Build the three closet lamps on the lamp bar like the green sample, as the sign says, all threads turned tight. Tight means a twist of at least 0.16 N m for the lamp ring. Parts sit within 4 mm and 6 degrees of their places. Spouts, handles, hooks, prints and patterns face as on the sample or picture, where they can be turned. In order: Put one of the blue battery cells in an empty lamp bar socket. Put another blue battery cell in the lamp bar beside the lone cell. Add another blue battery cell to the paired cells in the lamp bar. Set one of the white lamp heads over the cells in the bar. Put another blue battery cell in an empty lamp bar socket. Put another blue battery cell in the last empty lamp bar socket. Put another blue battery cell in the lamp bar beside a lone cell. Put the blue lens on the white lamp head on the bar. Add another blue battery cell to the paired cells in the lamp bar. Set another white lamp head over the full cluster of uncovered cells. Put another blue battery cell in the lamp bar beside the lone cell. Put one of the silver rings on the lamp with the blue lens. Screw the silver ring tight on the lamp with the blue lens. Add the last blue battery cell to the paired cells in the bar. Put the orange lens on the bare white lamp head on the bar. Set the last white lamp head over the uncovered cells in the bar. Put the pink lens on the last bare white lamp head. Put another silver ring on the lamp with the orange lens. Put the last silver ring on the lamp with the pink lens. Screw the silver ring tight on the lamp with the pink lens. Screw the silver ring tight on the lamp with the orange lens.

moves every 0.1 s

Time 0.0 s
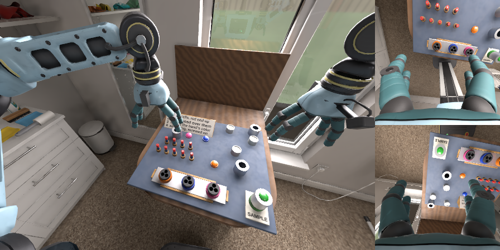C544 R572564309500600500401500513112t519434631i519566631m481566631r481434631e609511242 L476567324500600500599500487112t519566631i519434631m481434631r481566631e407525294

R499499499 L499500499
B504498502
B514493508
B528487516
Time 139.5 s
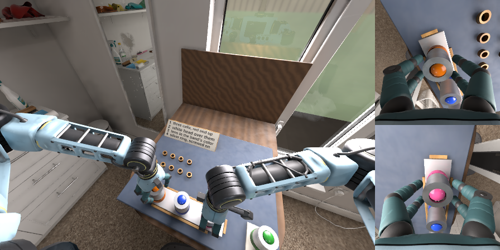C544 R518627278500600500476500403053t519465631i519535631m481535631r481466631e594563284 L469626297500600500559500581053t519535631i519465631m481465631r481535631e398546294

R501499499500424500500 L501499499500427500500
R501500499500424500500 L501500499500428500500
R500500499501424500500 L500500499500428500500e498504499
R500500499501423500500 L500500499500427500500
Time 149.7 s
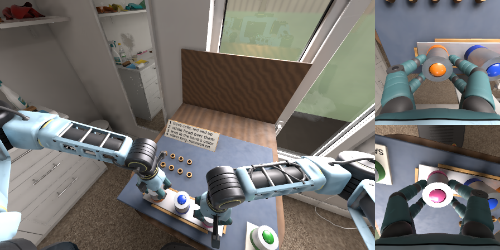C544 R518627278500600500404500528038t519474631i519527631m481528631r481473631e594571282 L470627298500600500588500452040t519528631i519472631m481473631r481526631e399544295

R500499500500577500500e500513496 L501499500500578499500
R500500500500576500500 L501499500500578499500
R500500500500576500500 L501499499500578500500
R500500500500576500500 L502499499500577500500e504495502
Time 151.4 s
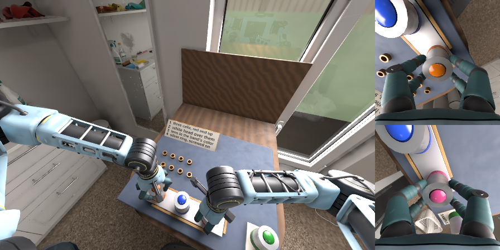C544 R518627278500600500570500571040t519473631i519529631m481529631r481472631e593584277 L469627298500600500414500449042t519529631i519471631m481473631r481528631e401540295

R500499499500471501500t500496500i500504500m500504500r500496500 L500500499500471500500t500504500i500496500m500496500r500504500
R501499499500453501500t500492500i500506500m500506500r500494500 L501500499500454500500t500506500i500495500m500493500r500507500
R501500499500439500500m500507500r500494500 L501500499500440500500t500506500i500494500r500507500e498503500
R501500499500429500500m500504500r500496500 L500499499500431500500t500502500i500497500r500504500
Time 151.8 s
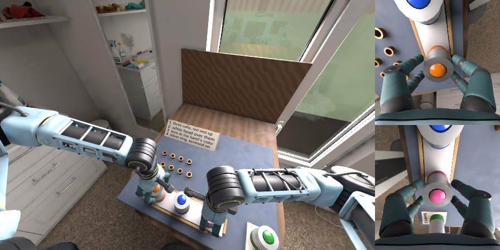C544 R518627278500600500524500597052t519466631i519534631m481535631r481466631e594581278 L470627298500600500452500412053t519535631i519466631m481467631r481534631e400541295

R500500499500425500500t499499500i500501500m500501500e501481508 L500499499500428500500m500498500
R500499499500424500500 L500499499500427500500
R500499499500424500500 L500500499500426500500e500503500
R500499499500424500500 L500500499500426500500
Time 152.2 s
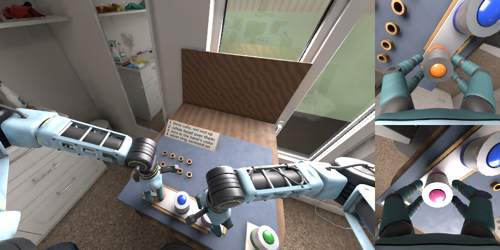C544 R518627278500600500442500581053t518465631i519534631m481535631r481465631e594576280 L469627298500600500533500405053t519535631i519465631m481466631r481535631e399543294

R500500500500424500500 L500500499501426500500
R500500499500424500500 L500499499501426500500
R500500499500424500500 L500499499500426500500e498504499
R500499499500424500500 L500499499500426500500
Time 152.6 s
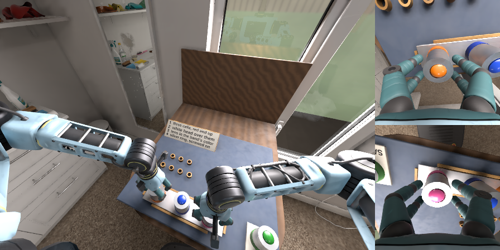C544 R518627278500600500400500508053t518465631i519534631m481535631r481465631e594571282 L469627298500600500592500462053t519535631i519465631m481466631r481535631e398544294

R501499499500424500500e499482505 L501500499500426500500
R501499499500424500500 L501500499500426500500
R501500499500424500500 L501500499500426500500e501502501
R500500499500424500500 L500500499500426500500
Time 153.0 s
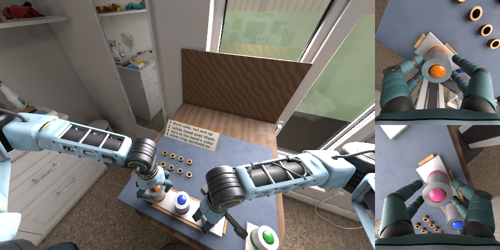C544 R518627278500600500430500429053t518465631i519534631m481535631r481465631e594566284 L470628298500600500590500544053t519535631i519465631m481466631r481535631e398546294

R500500499500424500500 L500499499500426501500
R500499499500424500500 L500499499500426501500
R500499499500424500500 L500499499500427500500
R501500499500424500500 L500500499500427500500e500503500
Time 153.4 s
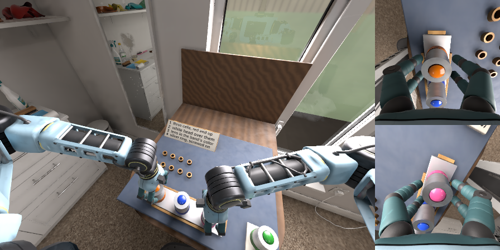C544 R518627278500600500509500400053t518465631i519534631m481535631r481465631e593562285 L469627298500600500527500596053t519535631i519465631m481466631r481535631e398547294

R500500499500424500500 L500500499500426500500
R500500499501424500500 L500500499500426500500
R500499499501428500500 L501500499500430500500
R500499499500448500500 L500499499500450500500
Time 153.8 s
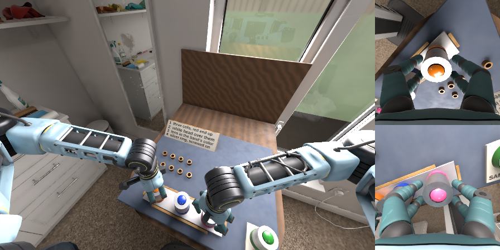C544 R518628278500600500580500440053t518465631i519534631m481535631r481465631e592558286 L469628298500600500448500586053t519535631i519465631m481466631r481535631e397549294

L500499498500472500500
R501500499
hold
L501500499
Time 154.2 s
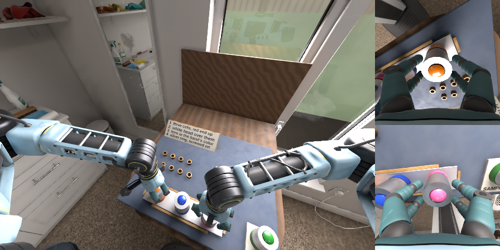C544 R518628278501600500589499454053t518465631i519534631m481535631r481465631e592557286 L469628298500600500436500576053t519535631i519465631m481466631r481534631e397550293

R500500499500500501500
hold
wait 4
R501500499
hold
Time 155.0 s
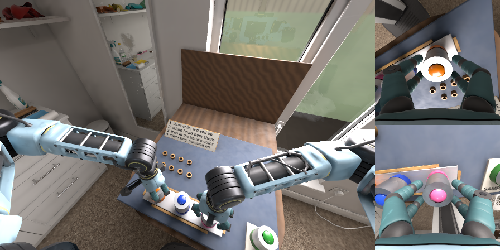C544 R518628278500600500589500454053t518465631i519534631m481535631r481465631e593557286 L470628298500600500436500577053t519535631i519465631m481466631r481534631e397550294

hold
hold
R500500499500502500500t500505500i500495500m500494500r500505500 L500499499500502500500t500495500i500505500m500505500r500495500
R500500499500505500500m500490500 L500499499500506500500
R500500499500516500500t500505500i500495500m500495500r500505500 L500500499500516500500t500495500i500505500m500505500r500495500e503497501
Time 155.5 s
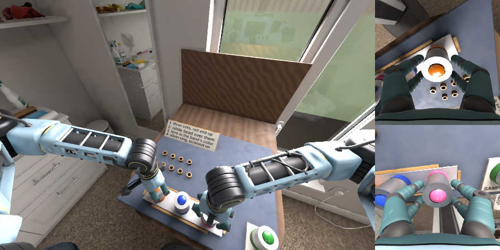C544 R518628278500600500588500452047t518468631i519532631m481531631r481468631e593558285 L469628298500600500437500578047t519531631i519468631m481468631r481532631e397550293

R500500499500528500500t500505500i500495500m500495500r500505500 L500500499500529500500t500495500i500505500m500505500r500495500
R500499499500545500500t500505500i500495500m500501500r500505500e500505499 L500500499500547500500t500495500i500499500m500505500r500495500
R500499499500558499500t500501500i500499500m500499500r500501500 L500499499500562500500t499500500i500501500m500501500r500499500
R500500499500566499500t500503499i500494499m500493499r500505499 L500499499500572500500t500497500i500507499m500506499r500495499e504493502
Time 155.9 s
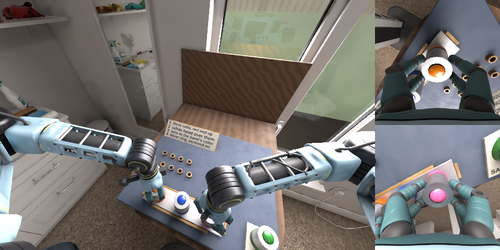C544 R518628278500600500560500420041t518472631i519529631m481530631r481471631e593559285 L469627298500600500478500597043t519528631i519469631m481470631r481528631e397548294

R500500499500570499500t500506498i500489497m500487497r500510497 L500500499501576500500t500494498i500514497m500512497r500490497
R500500499500571500500t500509498i500486497m500485497r500513497 L500500499501578500500t500492498i500515497m500515497r500488497
R500500499500571500500i500487497m500487497 L500500500500578500500i500513497m500514497
R500499499500571500500 L500499500500578500500e502494501
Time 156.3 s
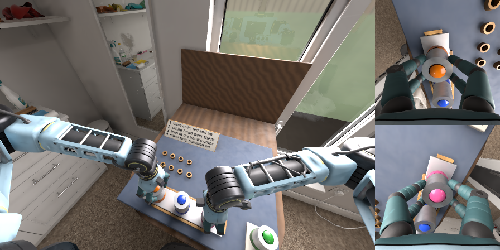C544 R518628278500600500484500401039t518472631i519527631m481527631r481472631e593563285 L469628298500600500561500580039t519527630i519472631m481472631r481527631e398547294

R500499499500571500500 L500499500500578500500
R500499499500572500500e501510497 L500499500500578499500
R500499499500572500500 L499499500500578500500
R500499499500571500500 L499499500500578500500e501494500
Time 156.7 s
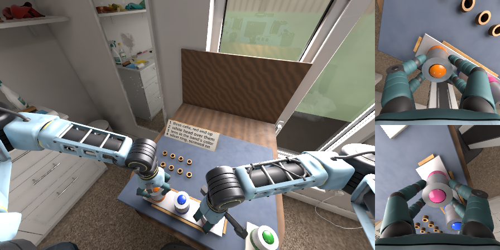C544 R518628278500600500417500444039t518472631i519527631m481527631r481472631e594567283 L469628298500600500600500503039t519527630i519472631m481472631r481527631e398545294

R500499499500571500500 L500499500501578500500
R500499499500571500500 L500499500500578499500
R500499499500571500500 L500499500500578499500e502493500
R500499499500571500500 L500499500500578500500
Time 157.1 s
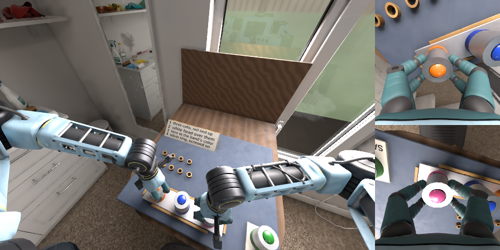C544 R518628278500600500402500522039t518472631i519527631m481527631r481472631e594571282 L469628298500600500565500424039t519528631i519472631m481473631r481528631e399543294

R500499500500571500500e500512496 L500499500500577500500
R500499499500572500500 L500499500500574500500
R500499499500572500500 L500499500500569499500
R500499499500572500500 L500499500500561499500e502495500
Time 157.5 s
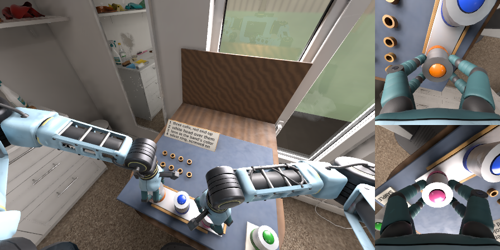C544 R518628278500600500449500586039t518472631i519527631m481528631r481472631e594576280 L469628298500600500486500401039t519528631i519472631m481473631r481528631e399542295

R500499499500571500500 L500499500500554500500
R500499499500569500500 L500499500500546500500
R500499499500566500500 L500499500500539500500
R500499499500560500500e499512494 L500499500500526500500m500511497r500487497
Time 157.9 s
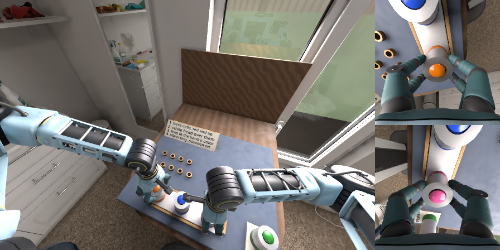C544 R518628278500600500525500597039t518472631i519527631m481527631r481472631e594581278 L469628298500600500436500423040t520528631i519472631m481474631r481528631e400541295

R500499499500554500500t500506499i500490498m500490498r500510498
R500499499501546500500t500505499i500492498m500491498r500509498 Lm500507498r500490498
R500499499501539500500t500506499i500491498m500489498r500510498
R500499499500526500500t500508498i500489497m500488497r500512497
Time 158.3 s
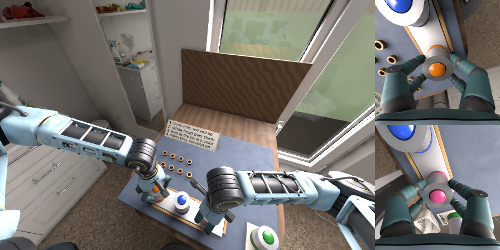C544 R518628278500600500573500569038t518472631i519527631m481529631r481472631e593585276 L469628298500600500428500431041t520529631i519471631m481475631r481526631e400541295

R501500499m500485496
hold
hold
Rm500486497
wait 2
L500500499500499500500t499494499i500510498m500506498r500493498
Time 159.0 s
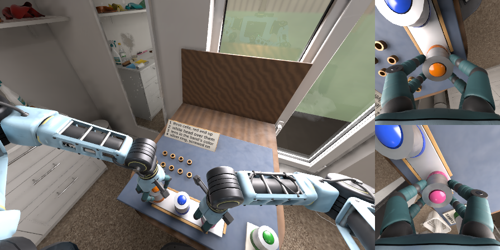C544 R518628278500600500580500560037t519473631i519526631m481528631r481472631e593586276 L469628298500600500427500431041t519529631i519471631m481474631r481526631e400541295

L500500499500495500500t500498500i500503500m500502500r500498500
L500500499500485500500t500501500i500499500m500499500r500501500
L500500499500473500500t500503500i500497500m500497500r500503500
L500500499500461500500t500505500i500495500m500495500r500505500
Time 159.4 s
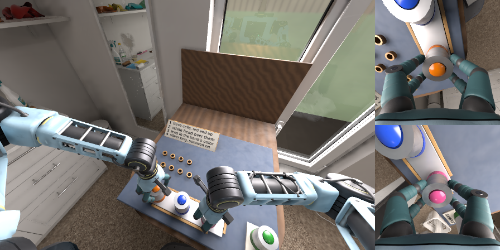C544 R518628278500600500580500560037t519473631i519526631m481528631r481472631e593586276 L469628298500600499438500422045t520531631i519469631m481472631r481528631e400541295

L500500499501453500500t499505500i500495500m500493500r500508500e501501500
L500499499501449500500t499504500i500497500r500507500
L500499499500451500500t499501500i500499500r500504500
L500499499500464500500
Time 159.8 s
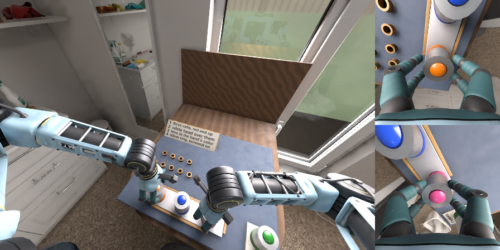C544 R518628278500600500580500560037t519473631i519526631m481528631r481472631e593586276 L469628298500600500487500401054t519535631i519465631m481466631r481535631e399542294

hold
hold
hold
hold
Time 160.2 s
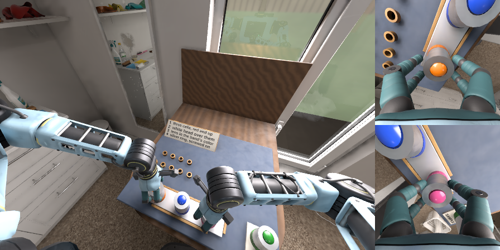C544 R518628278500600500580500560037t519473631i519526631m481528631r481472631e593586276 L469628298500600500504500400053t518535631i519465631m481466631r481535631e399542294

hold
R500499499t500503500i500495499m500493499r500507499 L501500499500502500500t500495500i500505500m500505500r500495500
R500498499t500499500i500499500m500499500r500499500 L501500499500506500500
R500497499t500498500i500502500m500502500r500498500 L501500499500516500500t500495500i500505500r500495500
R501495499t500496500i500504500m500504500r500496500 L500499499500528500500t500501500i500505500m500505500r500495500
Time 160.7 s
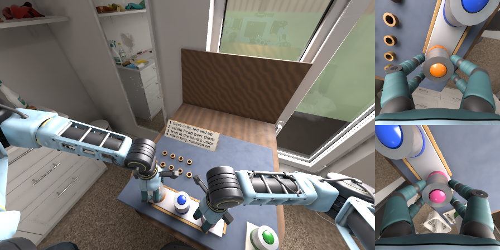C544 R518628278500600500580500560041t519471631i519528631m481530631r481469631e593586276 L469628298500600500494500400045t518531631i519470631m481470631r481531631e399542294

R502483500t500490500i500512500m500510500r500490500e501488506 L500499499500541500500t500501500i500505500m500505500r500495500
R506470502t500484500i500516500m500514500r500485500e506474511 L500499500500550500500t500499500i500502500m500501500r500499500
R523459510t500488500i500513500m500511500r500489500e522460504 L500500500500552500500t500495499i500505499m500504499r500495499e503495501
R541455517t500494500i500507500r500494500e541451490 L500500499500548500500t500492499i500511498m500508498r500490498
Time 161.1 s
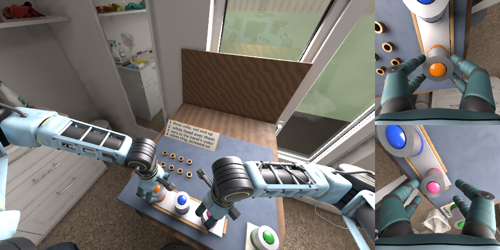C544 R522618280500600500580500559069t519457631i519542631m481542631r481457631e596579278 L469628298500600500444500417044t519531631i519471631m481473631r481528631e400542294

R553458522500500500500e549455475 L500500499500533500500t500490498i500515496m500512497r500487497
R555465522t500501500 Lm500510498
R544475518 Li500516496m500507499r500491498
R531484512 Li500515497
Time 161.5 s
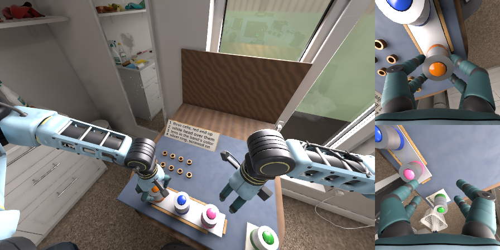C544 R538607287499600500580501560070t519457631i519543631m481543631r481457631e610567269 L469628298500600499428500431043t520530631i519471631m481477630r481526630e400541294

R517491506
hold
R503498501
hold
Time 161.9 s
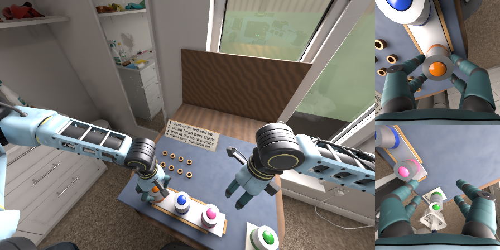C544 R541606288500600500580500560069t519457631i519543631m481543631r481457631e613565266 L469628298500600500428500431043t520530631i519470631m481477630r481525630e400541294

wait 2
R500500498 L501499498t499496499i500508498m500503499r500496499
L500498499t500501500i500501500m500501500r500499500
L500497499t500502500i500498500m500498500r500502500
L500495499t500504500i500496500m500496500r500504500
L499485501t500510500i500490499m500485500r500513500
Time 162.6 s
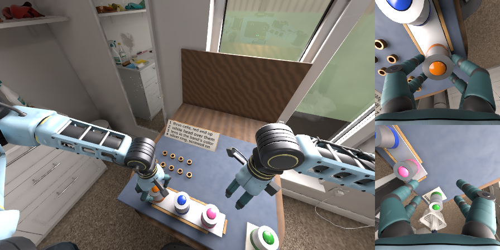C544 R541606288500600500580500560069t519457631i519543631m481543631r481457631e613565266 L469628298500600499427500431048t520533631i519468632m481475631r481527631e399540294

L496474505501500500500t499515500i500487499m500479500r500516500
L490462514501495500500t499509500i500490499m500483500
L483456523500489500500t499503500i500495500m500491500
L478456530500485500500m500498500r500503500
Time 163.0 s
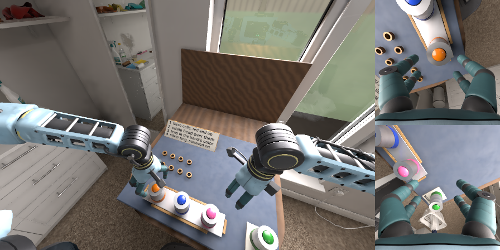C544 R541606288500600500580500560069t519457631i519543631m481543631r481457631e613565266 L466617302500600500431500428071t519544631i519457631m481457631r481542631e395538289

L476462532500483501500
L480472526500486501500
L486482519500490501500
L493490510
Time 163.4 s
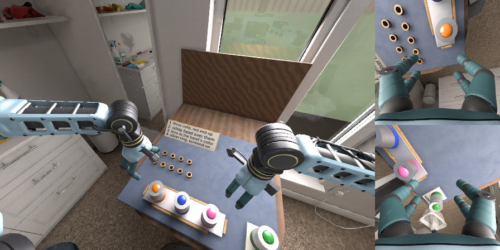C544 R541606288500600500580500560069t519457631i519543631m481543631r481457631e613565266 L459607312500600500443500418071t519543631i519457631m481457631r481543631e390537284

L497496504500497500500
hold
hold
hold
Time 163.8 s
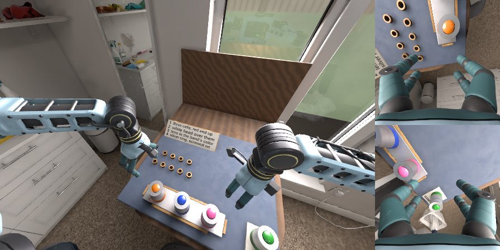C544 R541606288500600500580500560069t519457631i519543631m481543631r481457631e613565266 L459606313500600500445500416071t519543631i519457631m481457631r481543631e389537283

hold
hold
hold
L500499499
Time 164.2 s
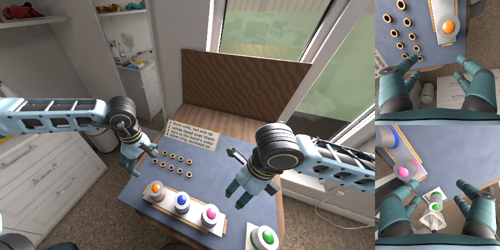C544 R541606288500600500580500560069t519457631i519543631m481543631r481457631e613565266 L459606313500600500445500416071t519543631i519457631m481457631r481543631e389537283

hold
hold
hold
hold
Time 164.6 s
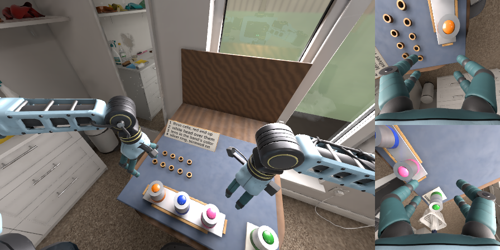C544 R541606288500600500580500560069t519457631i519543631m481543631r481457631e613565266 L459606313500600500445500416071t519543631i519457631m481457631r481543631e389537283

done
